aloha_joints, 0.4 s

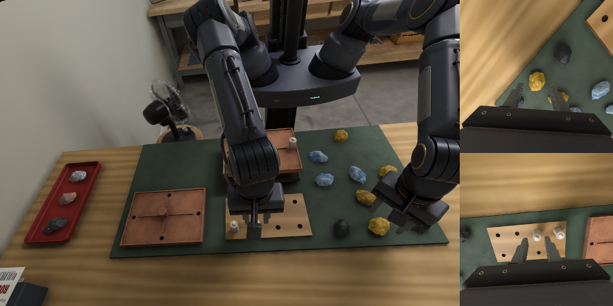R joints -1 61 5 53 -26 70 13, 645 -190 86, 0 0 -100, 0 -100 0, 33. L joints -8 68 2 47 -23 70 -35, 652 113 66, 0 0 -100, -80 -60 0, 55. Torso joints 534. Base. Camera 875 -195 615, -64 -8 -77, 0 99 -11
[-0.139, 1.188, 0.038, 0.821, -0.405, 1.215, -0.611, 0.50, -0.010, 1.067, 0.088, 0.917, -0.458, 1.213, 0.223, 0.30, 0.534, 0.000, 0.000, 0.000]

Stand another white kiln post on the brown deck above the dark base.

[-0.139, 1.190, 0.038, 0.817, -0.405, 1.217, -0.612, 0.50, 0.000, 1.087, 0.082, 0.931, -0.463, 1.174, 0.226, 0.30, 0.534, 0.000, 0.000, 0.000]
